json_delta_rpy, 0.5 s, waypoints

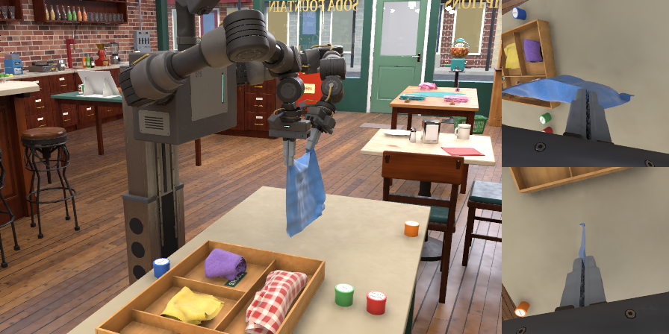R 440 -62 290, 0 0 -100, -100 -9 0, 2. L 423 146 287, -16 -51 -84, 25 80 -54, 2. Base. Camera 1000 -1351 657, -45 85 -26, 88 47 0

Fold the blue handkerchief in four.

{"right": {"position": {"x": -17.6, "y": -19.1, "z": -54.0}, "rotation": {"roll": -0.1, "pitch": 0.1, "yaw": 0.0}, "grip": 0.00}, "left": {"position": {"x": -17.8, "y": -13.0, "z": -55.8}, "rotation": {"roll": -5.5, "pitch": 1.8, "yaw": -1.4}, "grip": 0.00}}
